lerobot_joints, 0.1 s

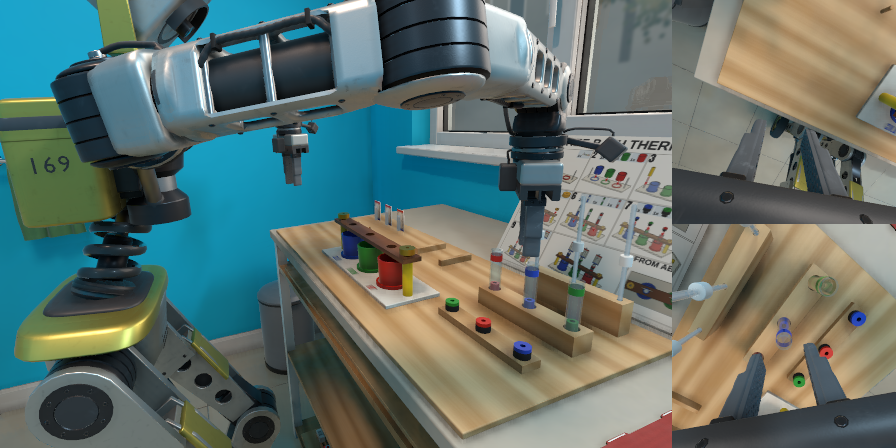R joints 99 35 -105 71 -80 84 -110, 550 -232 138, 0 0 -100, -58 -82 0, 39. L joints 103 88 -94 127 -84 97 -124, 314 355 173, 0 0 -100, 30 -95 0, 36. Torso joints 367. Base. Camera 144 -662 325, 26 93 -26, 96 -28 -5
{"right_j1.pos": 99.1, "right_j2.pos": 34.8, "right_j3.pos": -104.8, "right_j4.pos": 70.6, "right_j5.pos": -79.6, "right_j6.pos": 83.6, "right_j7.pos": -110.4, "right_grip.pos": 36, "left_j1.pos": 102.7, "left_j2.pos": 88.0, "left_j3.pos": -94.1, "left_j4.pos": 126.6, "left_j5.pos": -84.5, "left_j6.pos": 96.7, "left_j7.pos": -123.6, "left_grip.pos": 33, "t1.pos": 367.1, "forward.pos": 0.0, "left.pos": 0.0, "turn_left.pos": 0.0}

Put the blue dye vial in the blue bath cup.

{"right_j1.pos": 97.9, "right_j2.pos": 34.6, "right_j3.pos": -104.7, "right_j4.pos": 68.7, "right_j5.pos": -80.2, "right_j6.pos": 83.1, "right_j7.pos": -117.0, "right_grip.pos": 36, "left_j1.pos": 102.7, "left_j2.pos": 88.0, "left_j3.pos": -94.1, "left_j4.pos": 126.6, "left_j5.pos": -84.5, "left_j6.pos": 96.7, "left_j7.pos": -123.5, "left_grip.pos": 33, "t1.pos": 367.1, "forward.pos": -0.2, "left.pos": 0.1, "turn_left.pos": 0.0}
